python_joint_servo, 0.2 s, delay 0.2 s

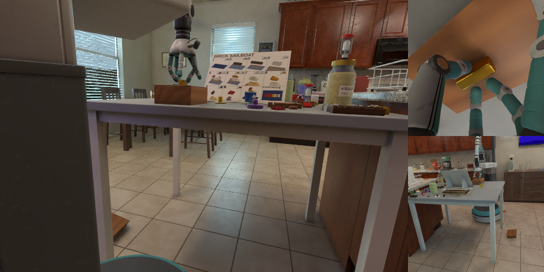R joints -40 25 127 1 27 -86, 375 268 940, 1 1 -100, -58 82 0, 31, tips 0 -23 147, 109 -36 133, 14 19 146, -14 19 147, -112 -36 130. Torso joints 760. Base. Camera -91 -486 888, 60 77 -21, 79 -61 3
arm.servo_j([-0.700, 0.434, 2.221, 0.010, 0.470, -1.493])
arm.gripper.move(0.031)
arm.move_thumb(0.000, -0.023, 0.147)
arm.move_index(0.109, -0.036, 0.133)
arm.move_middle(0.014, 0.019, 0.146)
arm.move_ring(-0.014, 0.019, 0.147)
arm.move_little(-0.112, -0.036, 0.130)
torso.move(0.760)
base.move(0.000, 0.000, 0.000)

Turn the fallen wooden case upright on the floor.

arm.servo_j([-0.833, 0.331, 2.249, 0.004, 0.554, -1.256])
arm.gripper.move(0.058)
arm.move_thumb(0.000, -0.039, 0.146)
arm.move_index(0.113, -0.037, 0.129)
arm.move_middle(0.023, 0.032, 0.146)
arm.move_ring(-0.023, 0.032, 0.146)
arm.move_little(-0.113, -0.036, 0.129)
